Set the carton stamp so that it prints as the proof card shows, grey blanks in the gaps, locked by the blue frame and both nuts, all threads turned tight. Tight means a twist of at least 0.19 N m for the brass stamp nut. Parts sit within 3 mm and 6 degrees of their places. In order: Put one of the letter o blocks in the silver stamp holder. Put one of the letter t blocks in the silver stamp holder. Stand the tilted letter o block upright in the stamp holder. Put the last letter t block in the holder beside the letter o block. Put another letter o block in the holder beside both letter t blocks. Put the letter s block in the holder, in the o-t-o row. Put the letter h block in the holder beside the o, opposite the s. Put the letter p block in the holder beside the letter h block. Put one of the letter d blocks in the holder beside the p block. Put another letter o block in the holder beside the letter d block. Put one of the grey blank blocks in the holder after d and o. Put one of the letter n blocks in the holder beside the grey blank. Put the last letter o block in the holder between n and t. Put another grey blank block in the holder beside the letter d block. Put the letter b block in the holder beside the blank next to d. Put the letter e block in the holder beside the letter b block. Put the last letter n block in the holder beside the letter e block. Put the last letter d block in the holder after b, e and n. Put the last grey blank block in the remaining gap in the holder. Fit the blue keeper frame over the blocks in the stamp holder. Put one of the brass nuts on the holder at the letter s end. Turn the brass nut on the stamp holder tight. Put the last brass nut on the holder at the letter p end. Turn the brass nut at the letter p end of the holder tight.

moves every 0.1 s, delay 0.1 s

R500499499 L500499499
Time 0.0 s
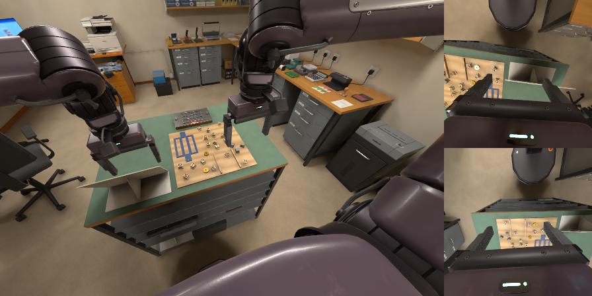C548 R523576328500600500408500461110e590499292 L443592315500600500408500461110e404511252 E477547

R500497499 L500497499
R500490498e498490501 L500490498e501491501
R500481498e498481501 L500481498e500483501
R500476498e497477501 L500476498e501479501
R500476498e497478501 L500477498e501479501
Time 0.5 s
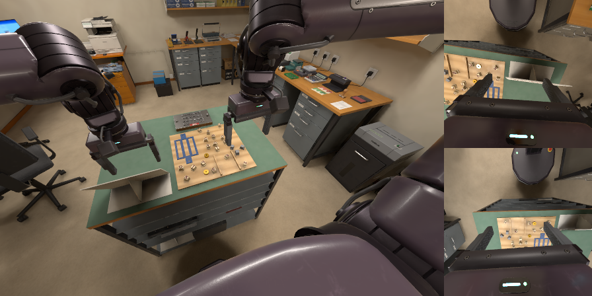C548 R523575328500600500408500461110e590499291 L443591315500600499408500461110e404512251 E477547

R500479498e498479502 L500479499e501480502
R500486499e498483504 L500486499e500484503
R500495499
hold
hold
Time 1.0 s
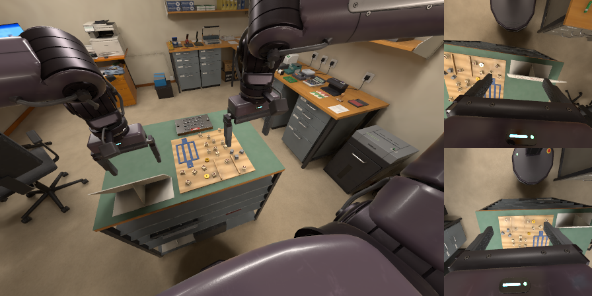C548 R523576328500600500408500461110e590499292 L443592315500600499408500461110e404511252 E477547

hold
hold
hold
B500497501
B500493502
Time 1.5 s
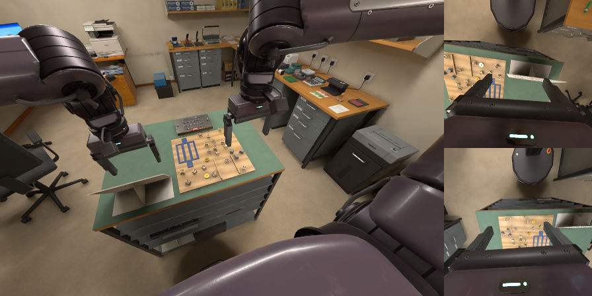C548 R523576328500600500408500461110e591498292 L443592315500600499408500461110e404511252 E477547

B501489503
B501485504
B501480505
B502476506
B502472507
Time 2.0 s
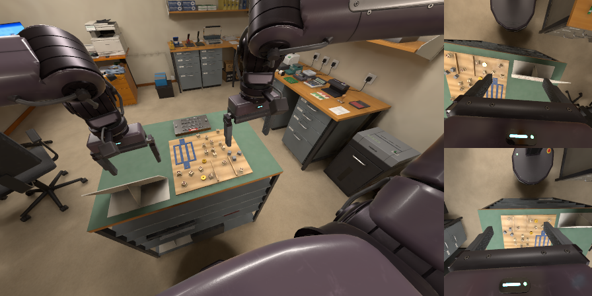C548 R523576328500600500408500461110e591498292 L443592315500600499408500461110e404511252 E477547

B502469509
B502465510
B503462510
B503458511
B503455512
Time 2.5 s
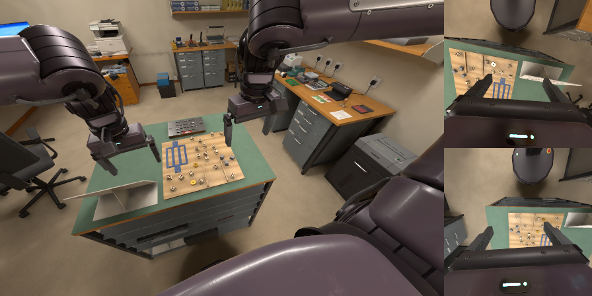C548 R523576328500600500408500461110e589498291 L443592315500600499408500461110e403511252 E477547

B503452513
B504449514
B504447515
B504444515
B504442515
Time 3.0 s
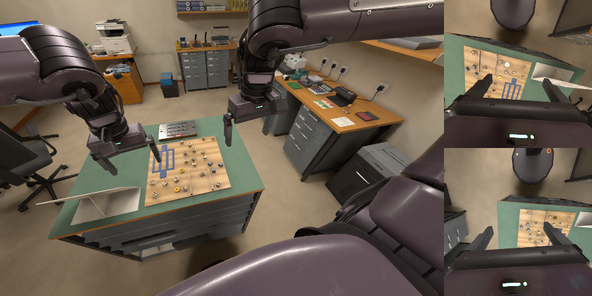C548 R523576328500600500408500461110e590498292 L443592315500600499408500461110e404511252 E477547

B504440516
B504439517
B505438517
B505437517
B505435517
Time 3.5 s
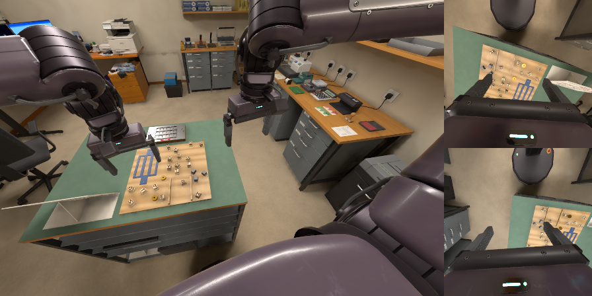C548 R523576328500600500408500461110e590498292 L443592315500600499408500461110e404511252 E477547

B505435518
B505435518
B504435518
B504435517
B505435517
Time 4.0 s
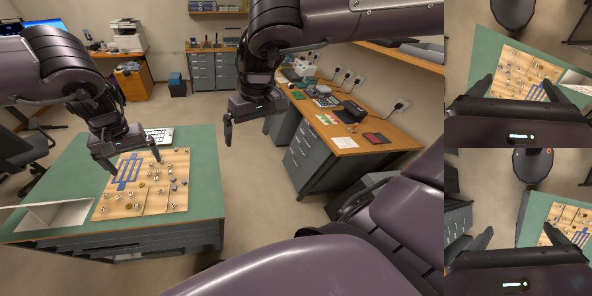C548 R523576328500600500408500461110e590498292 L443592315500600499408500461110e404511252 E477547

B505436517
B505437517
B505439517
B504441516
B504442516
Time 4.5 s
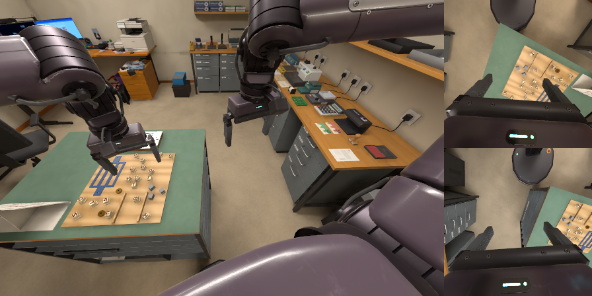C548 R523576328500600500408500461110e590498291 L443592315500600499408500461110e404511252 E477547

B504444515
B504447514
B503450513
B503452513
B503455513
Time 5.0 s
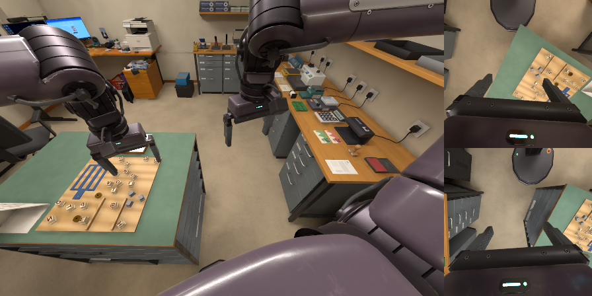C548 R523576328500600500408500461110e590498291 L443592315500600499408500461110e404511252 E477547

B503458512
B503462510
B502466509
B502469508
B502473508
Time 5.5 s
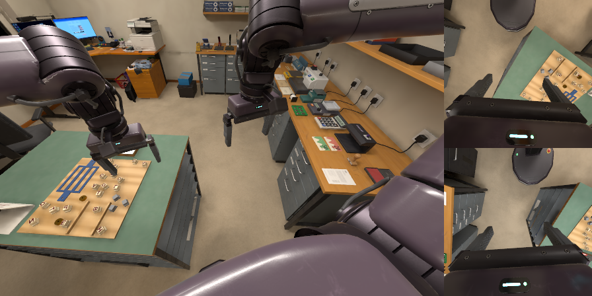C548 R523576328500600500408500461110e590498291 L442592315500600499408500461110e403511251 E477547

B502477507
B501481505
B501484504
B501489503
B500493502
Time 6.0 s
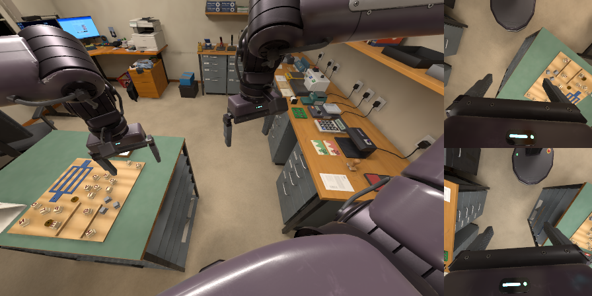C548 R523576328500600500408500461110e590498291 L442592315500600499408500461110e403511251 E477547

hold
hold
hold
hold
hold
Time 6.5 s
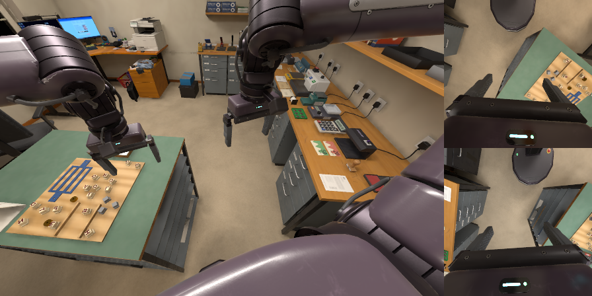C548 R523576328500600500408500461110e591498292 L443592315500600499408500461110e404511252 E477547

hold
hold
hold
hold
hold
B501500500
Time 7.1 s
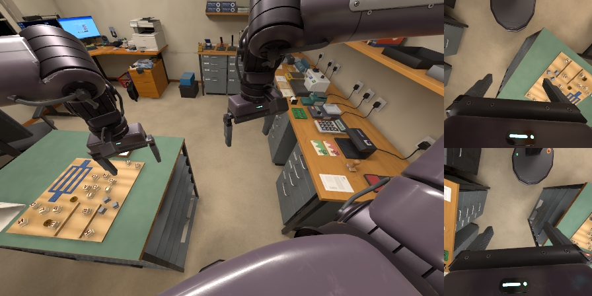C548 R523576328500600500408500461110e590498292 L443592315500600499408500461110e404511252 E477547

B504498500
B509496500
B515495500
B519493500
B523491499
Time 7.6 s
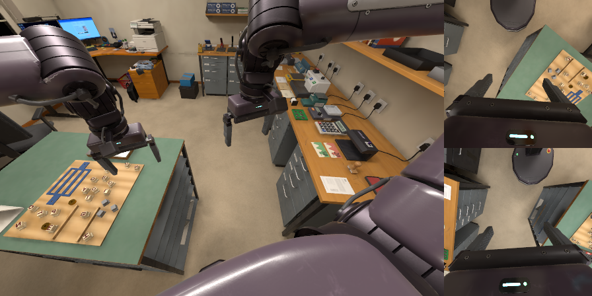C547 R523576329500600500408500461110e590499292 L442592316500600500408500461110e404511252 E477547

B528490499
B532489500
B535487500
B538485500
B542484499
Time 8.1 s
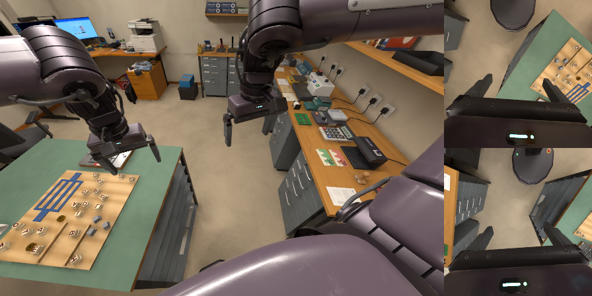C547 R523576328500600500408500461110e590498292 L443592315500600500408500461110e404511253 E477547

B545483499
B547483499
B548482500
B550481500
B551481499
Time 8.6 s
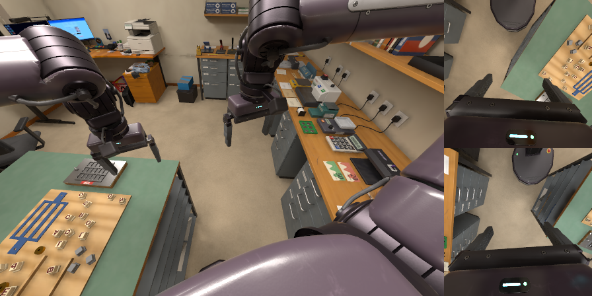C548 R523576328500600500408500461110e590498292 L443592315500600499408500461110e404511252 E477547

B552481499
B552481499
B552481500
B551481499
B549481499
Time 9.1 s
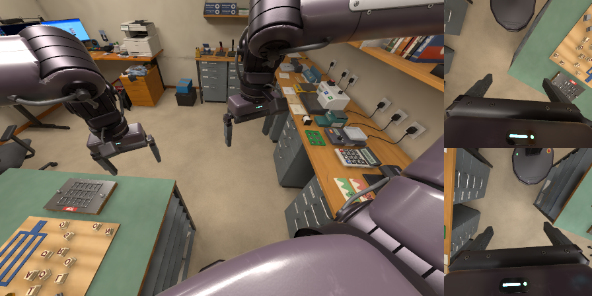C548 R523576328500600500408500461110e590498291 L443592315500600499408500461110e404511252 E477547

B548482499
B546483500
B543484500
B540485500
B538486499
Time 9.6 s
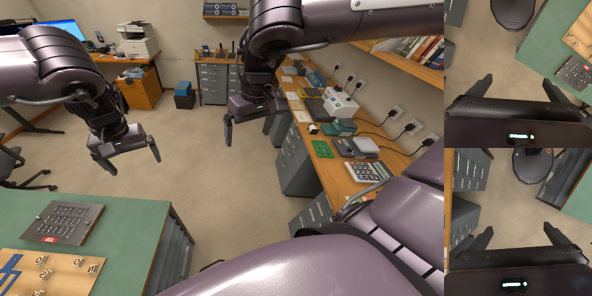C548 R523576328500600500408500461110e590498291 L443592315500600499408500461110e404511251 E477547

B534487499
B530489500
B526490500
B522492500
B517494500
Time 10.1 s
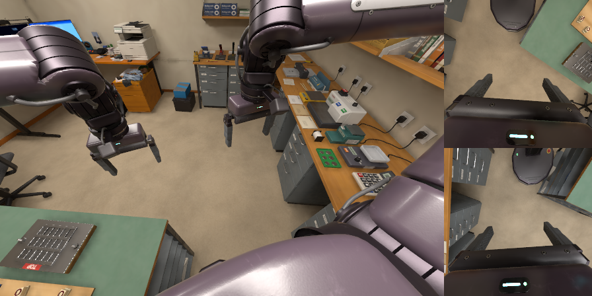C548 R523576327500600500408500461110e591498291 L443592315500600499408500461110e404511251 E477547

B512496500
B507497499
hold
hold
hold
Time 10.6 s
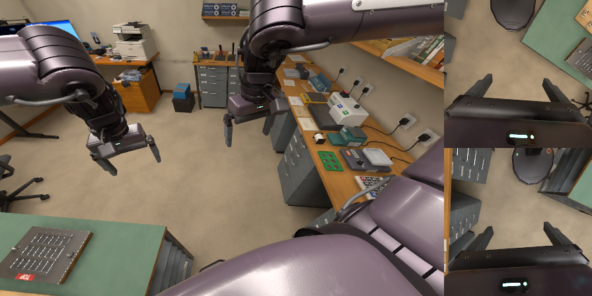C548 R523576327500600500408500461110e591498291 L443592315500600499408500461110e404511251 E477547

hold
hold
hold
hold
hold
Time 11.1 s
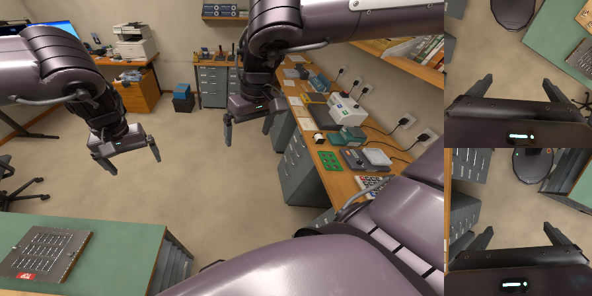C548 R523576328500600500408500461110e590498292 L443592315500600499408500461110e404511252 E477547

hold
hold
E502500
E517501
E544502
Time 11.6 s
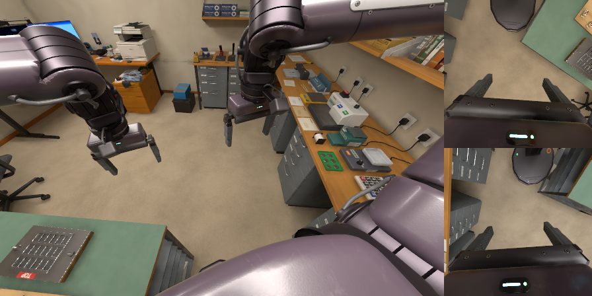C548 R524576328500600500407500462110e591498291 L443592315500600499408500462110e404511252 E478547

E578504
E609505
E630507
E638507
E631507
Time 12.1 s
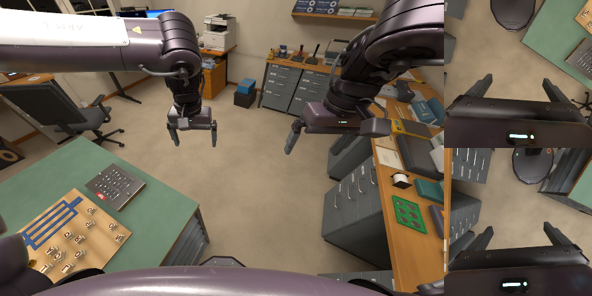C549 R574575302500600500402500519110e610498235 L499591335500600500402500518110e432511304 E511549

E611506
E579504
E545502
hold
hold
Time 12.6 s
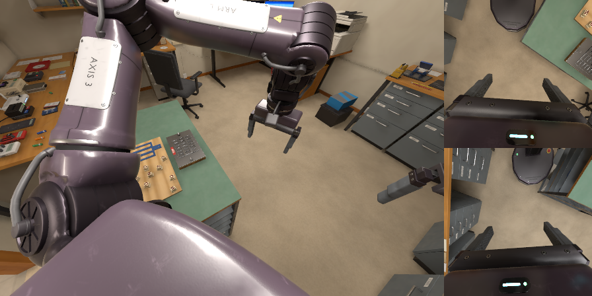C550 R597575268500600500418500557110e602498192 L542591329499600500418500557110e468510327 E535550

hold
hold
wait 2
L488506500500507500460e492496498
L476514502500515499460e480496499
L462523503500523499460e468504504
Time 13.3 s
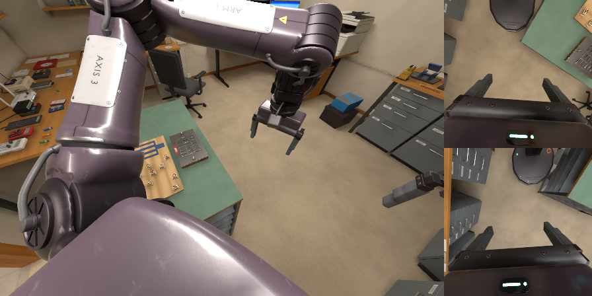C550 R597575267500600500418500558110e602498191 L540593329499600500423500563110e464509327 E535550

L451529505500530500500e460511507
L446533506500534500500e456518508
L445534506500535500460
L444535505500535500460
L445534505501535500460
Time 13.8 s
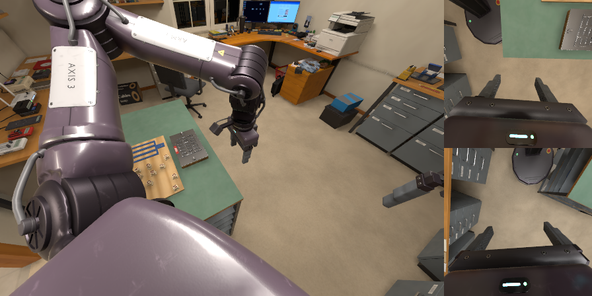C550 R597575267500600500418500558110e602498191 L517608332500600500465501594070e445516330 E535550

L446534504501535500460
L446534504501536501460e451543492
L445534505501536501464e450556486
L445534506500536500500e449559475
L445534506500536500500e455551467
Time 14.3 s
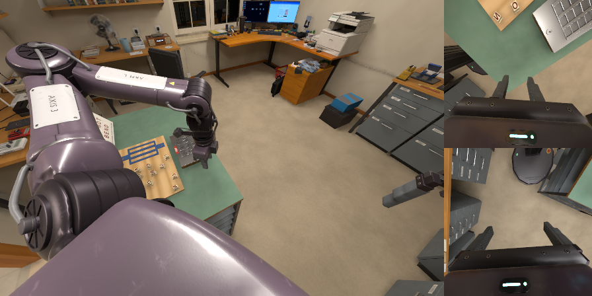C550 R597575268500600500418500558110e603498191 L484630335501600500537500593030e411545322 E535550

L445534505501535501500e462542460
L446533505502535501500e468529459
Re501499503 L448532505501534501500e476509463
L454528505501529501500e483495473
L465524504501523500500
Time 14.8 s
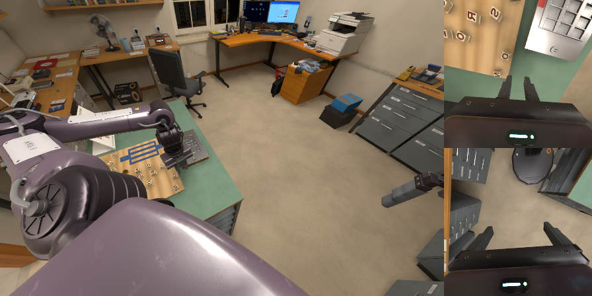C550 R597575268500600500418500558110e603498192 L458647338500600499583500556026e396558304 E535550

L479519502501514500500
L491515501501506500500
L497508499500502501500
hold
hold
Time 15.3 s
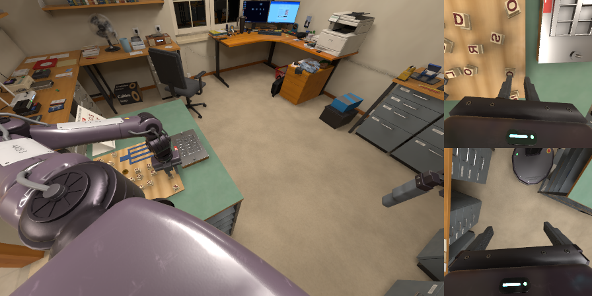C550 R597575268500600500418500558110e603498192 L447657340500600500594500535026e394557299 E535550

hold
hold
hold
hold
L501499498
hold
